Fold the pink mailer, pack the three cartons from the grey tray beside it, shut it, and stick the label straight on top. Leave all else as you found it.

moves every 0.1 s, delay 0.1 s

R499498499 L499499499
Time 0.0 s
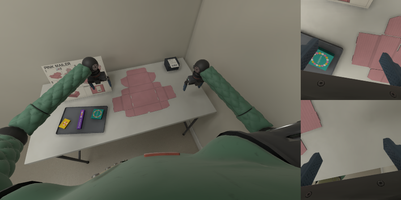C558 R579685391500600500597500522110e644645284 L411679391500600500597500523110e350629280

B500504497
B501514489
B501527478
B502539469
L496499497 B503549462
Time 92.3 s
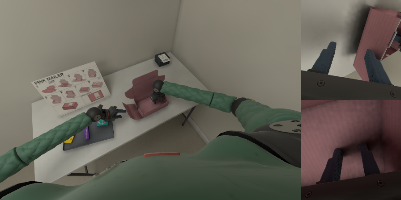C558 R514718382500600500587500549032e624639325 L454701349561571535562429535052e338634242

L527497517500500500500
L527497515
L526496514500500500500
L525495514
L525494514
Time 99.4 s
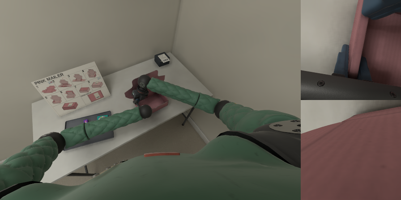C558 R474699370469593482581536546000e605649326 L479716359476587543587500549009e379652283

R499518499501501498500
hold
hold
hold
R502502499 L500499499500500500523
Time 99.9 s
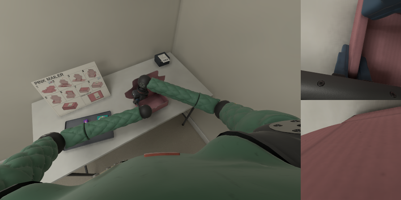C558 R474700370469593483581536546000e605649326 L479716359476587543587500549009e379652283

R508488500
R523477503503500496500
R538472506505500493500 L500496498
R545479505507500488500 L503487493501499501500
R545487505508500485500 L506478489e501497504
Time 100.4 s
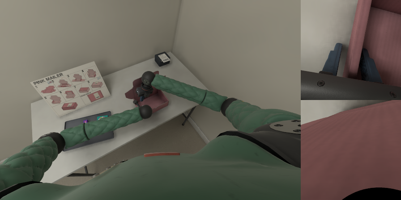C558 R488691370479597489585524548000e615642326 L480714357476587543587500549032e379652281

R547491508507500486500 L507474487e500496506
R550492513506500488500 L505473488
R551494516505500491500 L506473487
R551494518504500493500 L505471485
R552494517502500496500 L498469479e493496500
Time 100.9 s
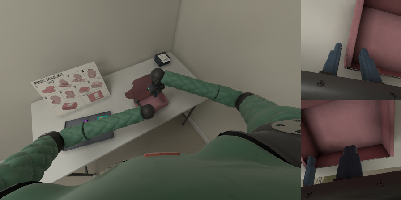C558 R515687378498600499587502549000e630631326 L483699350476587543587500549032e379652282

R550494515502498498500 L491469475e486493497
R546494513503492501500 L492480482
R541493512504487504500 L495492491
R533494508505484506500
R528495507505483506500e528475489
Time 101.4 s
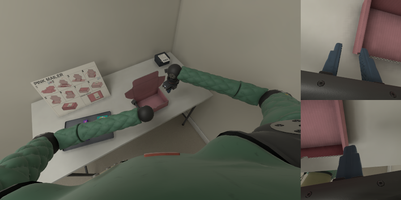C558 R538685385494600505578502563000e649617319 L480691344475587544587500549032e374650281

R523496505505482506500e523477491
R520495504505482506500
R520495503505482506500
R519495503505483506500
R519495503505483507500
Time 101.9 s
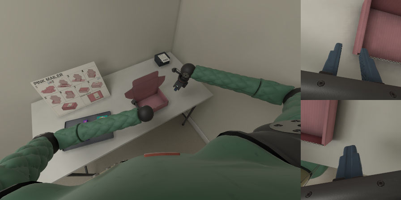C558 R549683388481598509553503585000e662604313 L480691344475587543587500549032e374650281

R519496503505483507500
R519496503505483506500
R517496503505483506500
R510496502503490504500
hold
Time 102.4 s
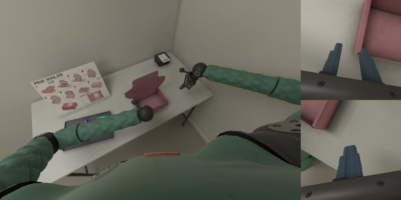C558 R558681390468594510528500596000e669595307 L480691344475587543587500549032e374650281

hold
R499499499500500500500
hold
L500499499
R499498498
hold
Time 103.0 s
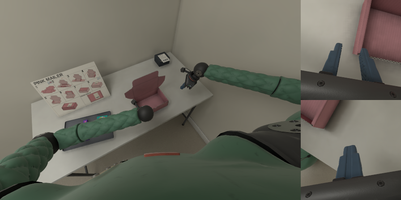C558 R558681390467594510527500596000e670595307 L480691344475587543587500549032e374650281

R499498498 L499499498
R498498498 L498499498
hold
hold
hold
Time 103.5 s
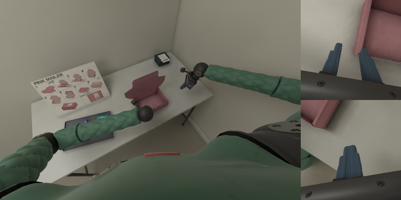C558 R558681390467594510527500596000e669595307 L480691344475587543587500549032e374650280

L488498517498501499510
L474496533496502497500e483483509
L461495530494503496500e471478503
L453495517493503496500e464477493
R499498498 L448496501493502496500e460478483
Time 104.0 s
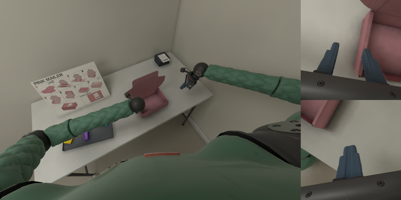C558 R558681390467594509527500596000e669595307 L465690354481591537589500546042e362642279

L447496490494502496500e458476477
L448497484494502497500e458476472
L448498481494503497500e460474470
L449500479494503497500e462473469
L449501478494502497500e464472469
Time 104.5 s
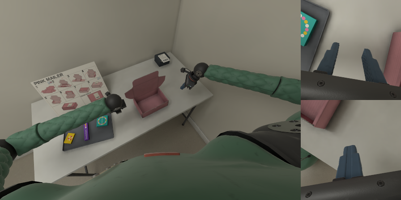C558 R558681390467594510527500596000e670595307 L439689348488595527591500542042e340629264

L449501477493502497500
L450501476493502497500
L450501476493502497500
L449502476493502498500e473467470
L451503476494503498500e476466472
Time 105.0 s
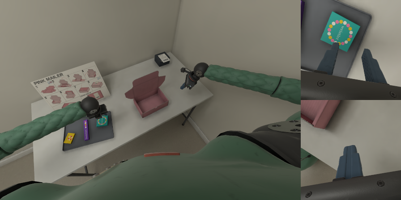C558 R559681390467594510527500596000e671594307 L410691335494599514592500538042e323612246

L451504476493503497500
L451508476493502497500
L453515478493502497500
L461525481493502497500
L468531485494502498500
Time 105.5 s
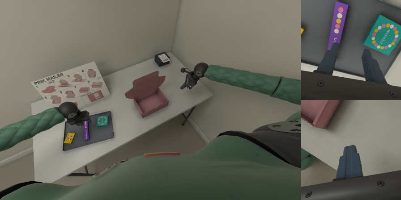C558 R559681390467594510527500596000e671595307 L388698325499600503594500534042e315598231

L482522490
L493508495
L500500499500500500500
hold
L501500499
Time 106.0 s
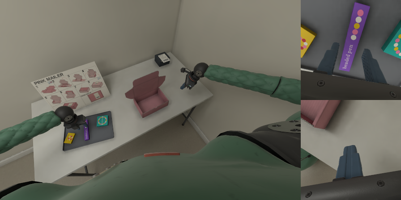C558 R559681390467594510527500596000e671595307 L384704323500600500594500533042e315598230

L501508498500501500500
L502516498500502500500
L502520499500502500500
L501519499
L500516499e504508508
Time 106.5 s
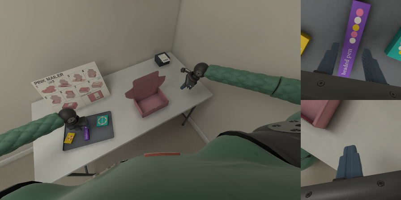C558 R559681390467594510527500596000e671595307 L384712322500600500595500531042e316602231

L500513499
L500507499
hold
L500499499
hold
L500499499500500500497
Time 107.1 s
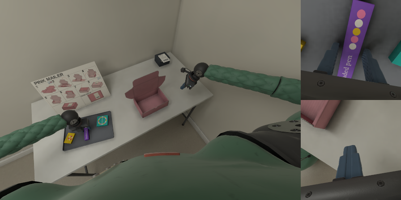C558 R559681390467594510527500596000e671595307 L384716322500600500595500531042e317603232

L500499499
L499500499500500500497
hold
L500500499500500500497
hold
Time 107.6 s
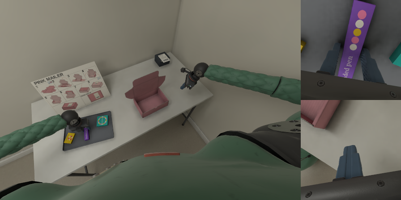C558 R559681390467594510527500596000e671595307 L384716322500600500595500531034e317603232

L500500499500500500497
hold
L500499499500500500497
hold
L500499499501500500497
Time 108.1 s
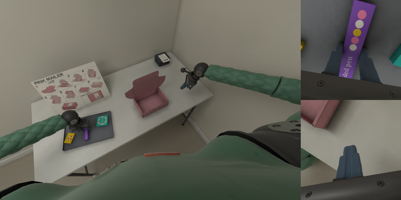C558 R559681390467594510527500596000e671595307 L384716322500600500595500531028e317603232

hold
hold
L500484499
L501468499
L503456501500502500500
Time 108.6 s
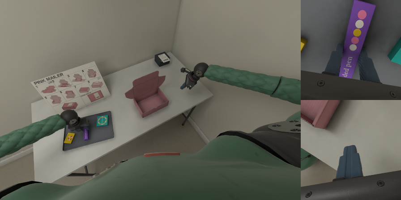C558 R559681390467594510527500596000e671595307 L384710322500600500595500531027e316600231

L507452502500505500500
L512449505500509500500
L519450507500513500500
L526455511499516500500
L531462514499517500500e504504529
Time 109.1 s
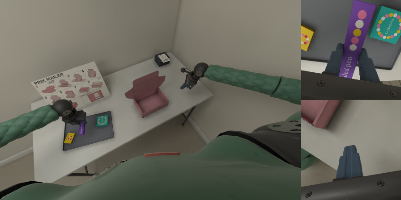C558 R559681390467594510527500596000e671595307 L392685326500600500599500513027e313594234

L539476517500517500500e511514538
L546486520500517500500e517523544
L552494522500516500500e522529549
L551496523500515500500
L552496522500515500500
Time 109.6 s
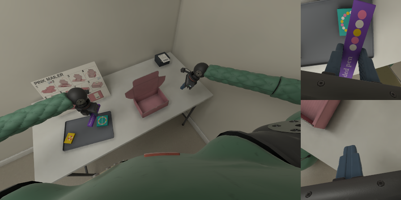C558 R559681390467594510527500596000e671595307 L419678338500600500598500480027e322604255

L552496521500514500500
L550498520501513500500
L551500518501514500500
L553503515500515500500e535518547
L554505512500515500500e537516546
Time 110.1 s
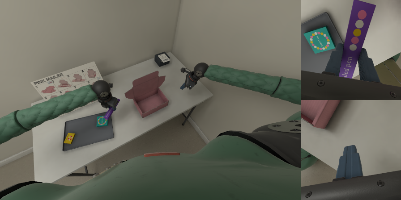C558 R558681390467594510527500596000e670594307 L443678347500600500591500458027e338616278

L553507508500515499500e537516540
L554508508500515499500e540516539
L552509510501515500500
L552511514501515500500
L551511518500515500500
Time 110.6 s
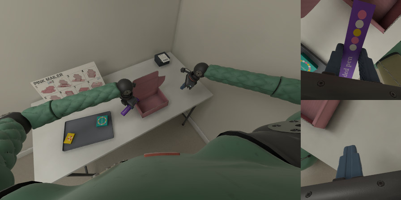C558 R558681389467594510527500596000e670594306 L472684353500600500576500435027e358624298

L548510521500515500500
L548510523500515499500
L547512522500514499500e547502533
L548513522501515500500
L544512521501514500500
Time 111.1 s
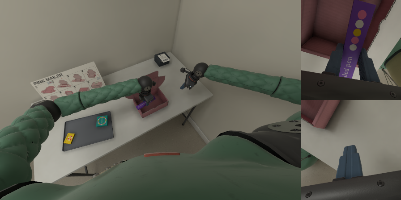C558 R558681389467594510527500596000e670594306 L497691365499600500555500417027e382626315

L528507512501509499500
L509501504
hold
hold
L499499498500500500500
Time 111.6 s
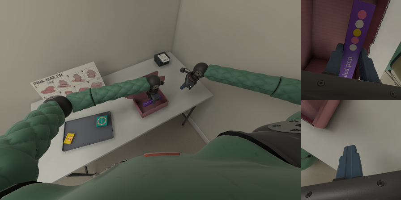C558 R557681389467594510527500596000e669594306 L504693368500600500548500413027e388627318

hold
L500507499
L499520499
L498532499
L498535499
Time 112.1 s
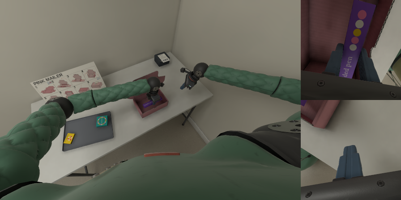C558 R558681389467594510527500596000e669594306 L504701368500600500548500412027e390630316

L499533499e511510497
L500530498
L499523499
L499515499
L499508499
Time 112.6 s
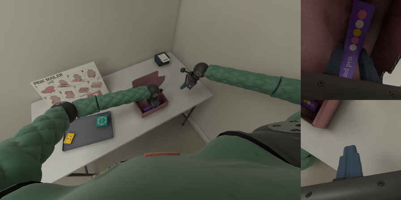C558 R558681389467594510527500596000e669594306 L504715368500600500548500412027e393634314

hold
hold
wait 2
L500499499500500500511
hold
hold
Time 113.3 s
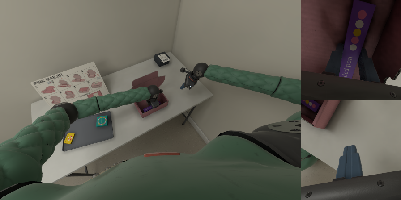C558 R558681389467594510527500596000e669594306 L504717368500600500548500412035e393635314

L499498499
L499494499
L499475499
L500455498
L501443497e494480514
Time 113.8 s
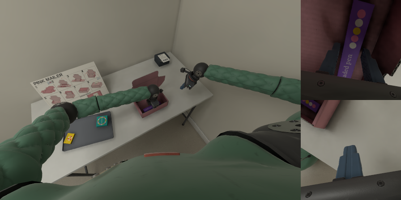C558 R557681389467594510527500596000e669594306 L504707368500600500549500413038e391632315

L498444495
L481458488500502500500
L463473481499504500500
L452482477499505500500
L449485476500506500500
